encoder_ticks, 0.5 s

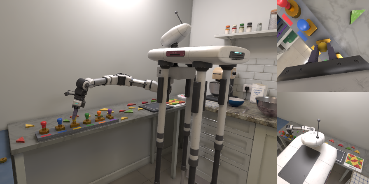R joints -37 99 -93 75 -93 79 -128, 427 645 946, 13 25 -96, 88 -48 -1, 28. Torso joints 622. Base. Camera -644 982 1320, 76 -62 -19, -63 -78 2
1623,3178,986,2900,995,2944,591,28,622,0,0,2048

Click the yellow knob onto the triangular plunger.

1622,3177,989,2893,1007,2952,584,47,622,0,0,2048
